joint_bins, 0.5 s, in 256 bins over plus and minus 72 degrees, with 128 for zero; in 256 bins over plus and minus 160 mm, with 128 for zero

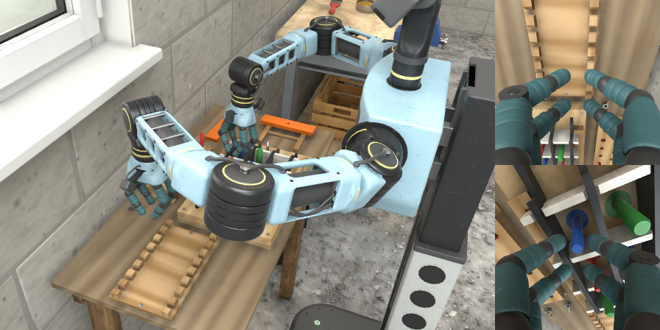R joints 87 40 -94 109 -93 79 90, 445 -91 62, 4 12 -99, -93 36 1, 20, tips 19 -19 131, 19 18 131, -19 14 130, -19 -14 130. L joints 114 59 -112 100 -78 86 38, 483 290 139, 0 0 -100, 100 0 0, 13, tips 19 15 131, 19 -15 131, -19 -15 131, -19 14 131. Torso joints 667. Base. Camera 38 969 836, 27 -76 -59, -93 -36 4

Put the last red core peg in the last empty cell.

130 128 130 129 131 131 128 42 128 129 129 128 127 128 128 129 129 128 127 129 128 128 128 128 128 128 128 29 128 128 128 128 128 128 128 128 128 128 128 128 128 128 128 128
